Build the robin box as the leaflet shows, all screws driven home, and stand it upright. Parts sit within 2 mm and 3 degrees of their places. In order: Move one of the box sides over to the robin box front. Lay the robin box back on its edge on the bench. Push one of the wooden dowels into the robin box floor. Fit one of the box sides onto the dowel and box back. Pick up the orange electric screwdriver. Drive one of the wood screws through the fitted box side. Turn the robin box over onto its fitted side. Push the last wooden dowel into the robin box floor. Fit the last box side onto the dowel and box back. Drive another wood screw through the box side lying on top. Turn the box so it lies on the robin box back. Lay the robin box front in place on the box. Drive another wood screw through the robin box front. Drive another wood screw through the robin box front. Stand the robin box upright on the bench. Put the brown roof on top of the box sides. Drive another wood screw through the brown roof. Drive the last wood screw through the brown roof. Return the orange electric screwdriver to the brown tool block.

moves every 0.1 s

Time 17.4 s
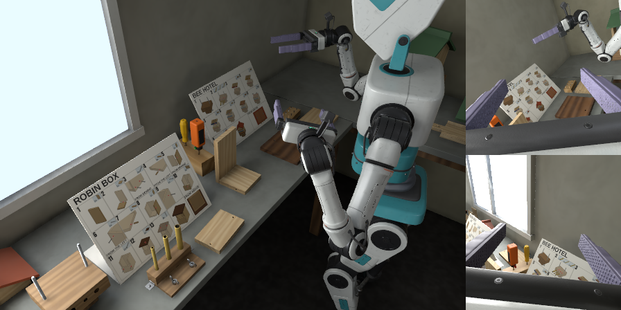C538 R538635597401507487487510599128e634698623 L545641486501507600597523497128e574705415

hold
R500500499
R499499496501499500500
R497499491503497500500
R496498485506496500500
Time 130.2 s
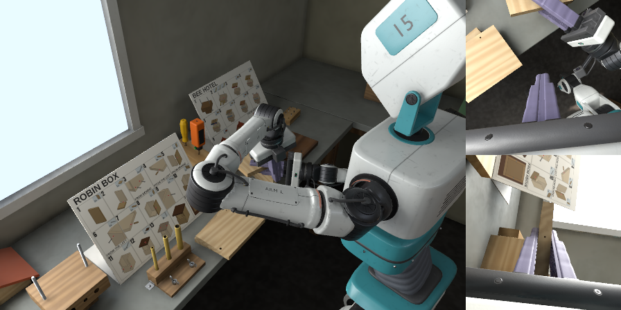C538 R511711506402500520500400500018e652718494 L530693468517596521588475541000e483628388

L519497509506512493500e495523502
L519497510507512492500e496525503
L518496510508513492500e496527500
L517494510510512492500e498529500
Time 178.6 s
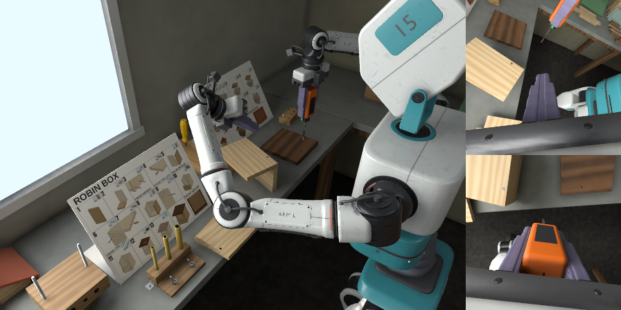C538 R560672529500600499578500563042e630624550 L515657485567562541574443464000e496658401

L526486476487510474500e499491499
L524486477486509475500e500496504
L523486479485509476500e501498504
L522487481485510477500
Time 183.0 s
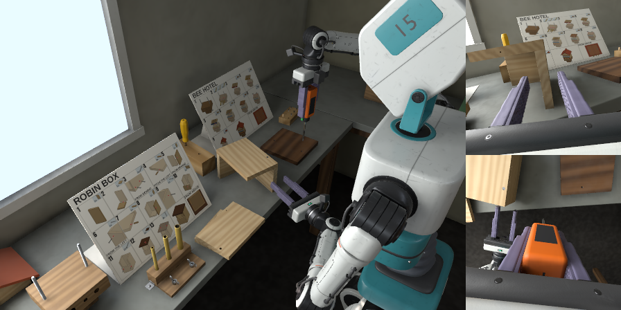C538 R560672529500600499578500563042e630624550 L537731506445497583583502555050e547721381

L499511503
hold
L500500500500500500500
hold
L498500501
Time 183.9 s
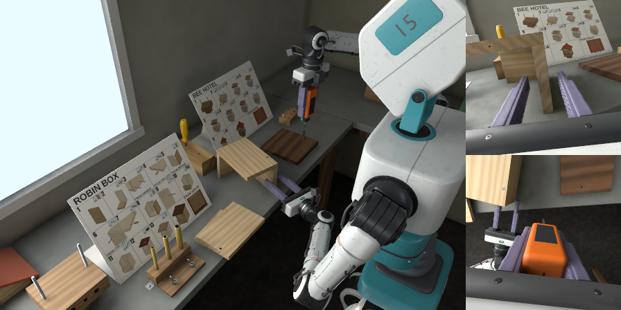C538 R560672529500600499578500563042e630624550 L531732515445499583583500555050e546720387

L482500526499500499500e494496523
L482500526e495495523
L483500525500500500500e495494523
L483500524
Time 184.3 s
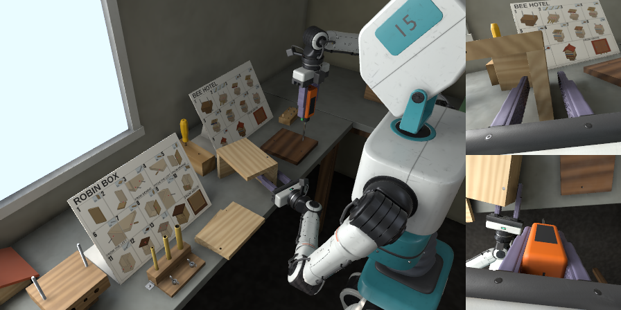C538 R560672529500600499578500563042e629624550 L523732527444500583583500556050e544718398

L484500522
L488500518
L494500509
L498500502
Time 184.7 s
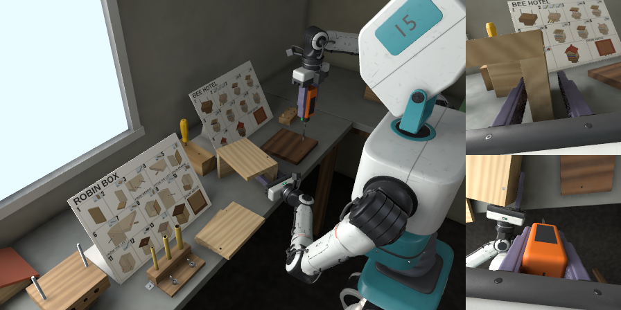C538 R560672529500600499578500563042e629624550 L519732533445500583583500555050e543716405

hold
L500500500500500500460
L500500500500500500460
L500499500500500500460
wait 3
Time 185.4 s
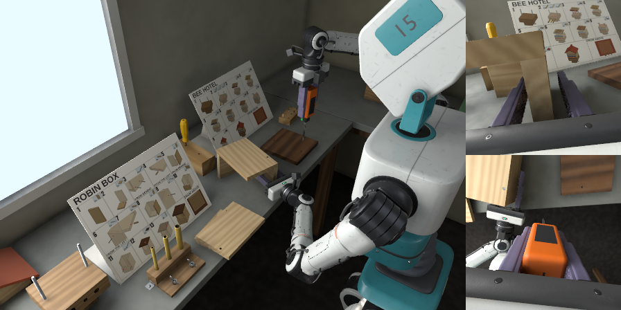C538 R560672529500600499578500563042e629624550 L519732533445500583583500555050e543716405

hold
L501500500500500500460
L501500500500500500475
hold
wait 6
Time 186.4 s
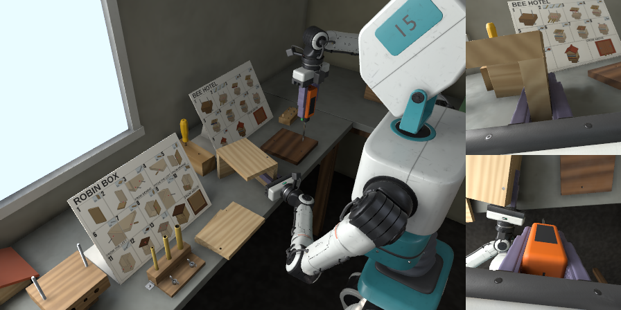C538 R560672529500600499578500563042e629624550 L519732533444500583583500556018e543716405

hold
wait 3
L500490499499500501500
L499481498497500502500
L496478496495499508500e491497496
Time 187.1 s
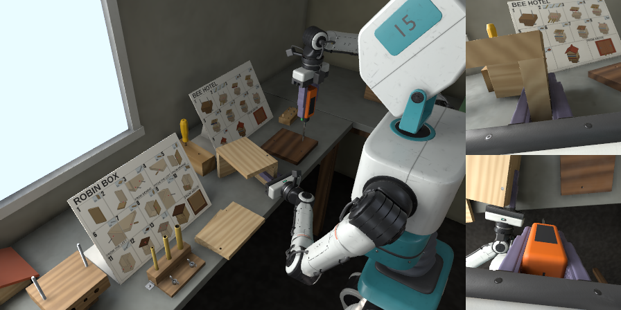C538 R560672529500600499578500563042e630624550 L519729533444502583583501556018e543716403

L494483493492498514500
L493486492489498517500
L494487492487498518500
L493489492487498519500
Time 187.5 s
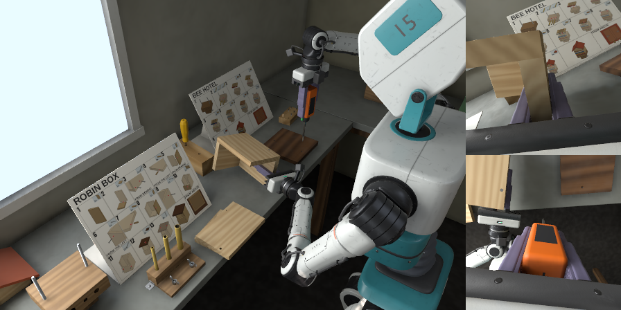C538 R560672529500600499578500563042e629624550 L516723529441503581578529555018e539715402

L494490493487498518500e489495498
L494491493486498517500
L494491493486498518500
L495493494486499518500
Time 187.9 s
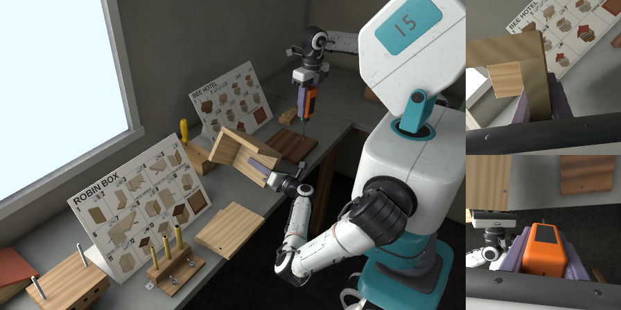C538 R560672529500600499578500563042e630624550 L513720526438504579564560547018e535713401

L495493494486499517500
L495493494486498517500e490494502
L495494495486498517500e490493503
L495494496486499517500e492494502
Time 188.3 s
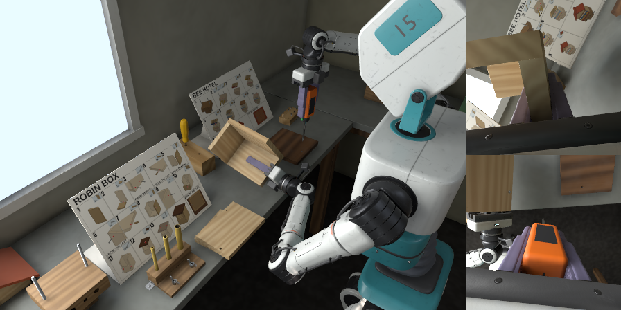C538 R560672529500600499578500563042e630624550 L511718524435506576544584532018e531710402

L496496495486499516500e493495501
L496496495486499516500e493495502
L496497495486499516500e493495503
L496496496486499516500e493494503
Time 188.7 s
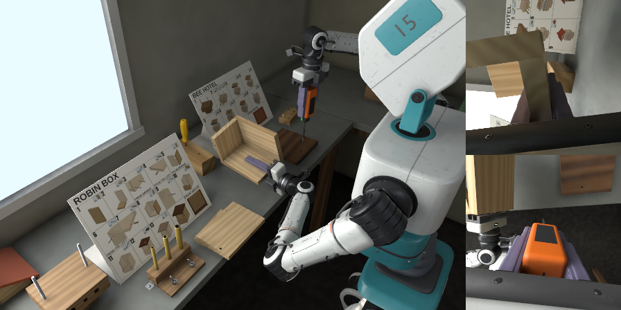C538 R560672529500600499578500563042e630624550 L509717522433507574521597511018e527708402

L496497496486499516500e494494503
L496497496487499516500e494494503
L497498496487499516500e494495503
L497498496486499516500e494495503
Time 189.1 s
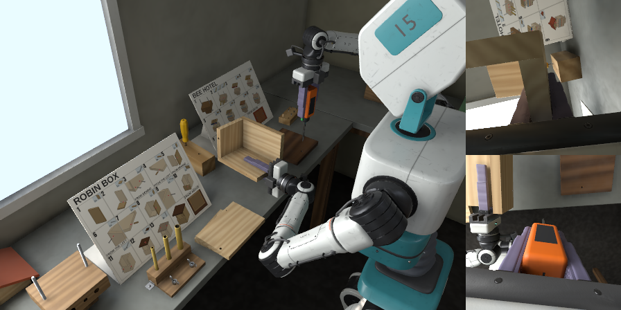C538 R560672529500600499578500563042e629624550 L507717520430506572496599488018e524705404

L496499496486499515500e495494503
L496499496486499515500e495494503
L496499496486499515500e495495504
L497499496486499515500e495495503
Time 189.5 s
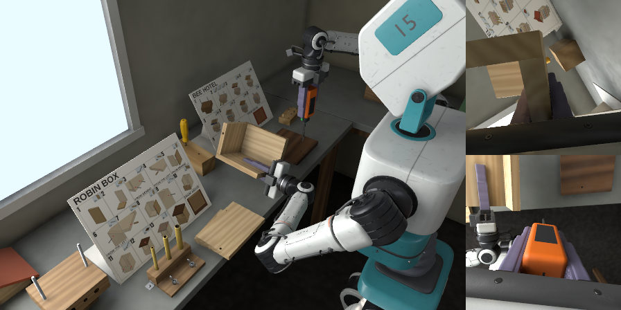C538 R560672529500600499578500563042e629624550 L506717519428506569473590465018e522703405

L497499496487499515500e495494503
L497500495486499515500
L496500495486499515500
L496499495486499514500
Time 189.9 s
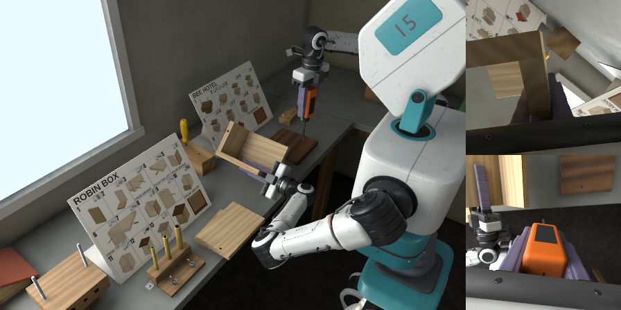C538 R560672529500600499578500563042e629624550 L504718517426504567454570445018e520700406

L496499494486498514500
L497499494486499515500e495493504
L496500494486499515500
L495500493486499515500
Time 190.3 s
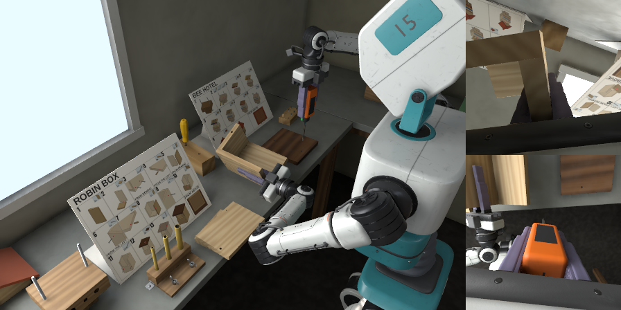C538 R560672529500600499578500563042e629624550 L502718515424503565442542430018e517697407

L496500493485499514500
L496499493486498514500
L497499493487498514500e495493503
L497499494490499511500
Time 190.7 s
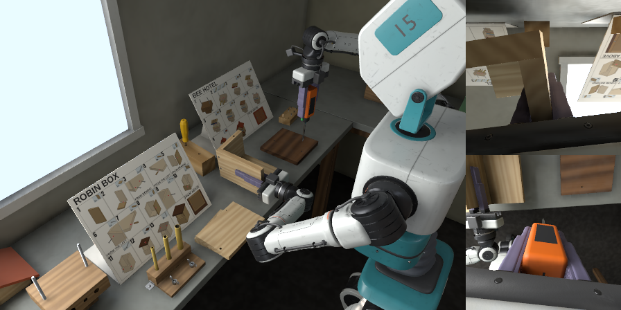C538 R560672529500600499578500563042e630624550 L500719511422501563438510422018e515695408

L498498496494499507500
L499498497498499504500
L500498499500500501500
hold
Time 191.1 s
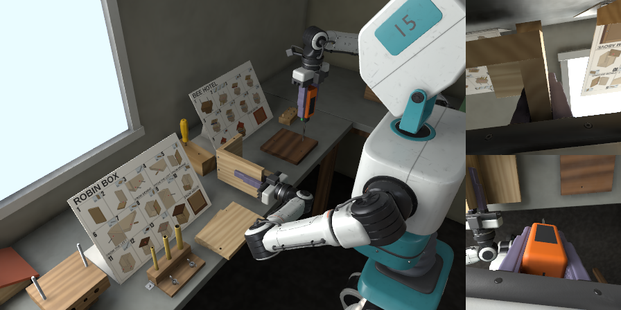C538 R560672529500600499578500563042e629624550 L499719510422500562438500422018e515694408

hold
hold
hold
L501509500
L501519500501500501500
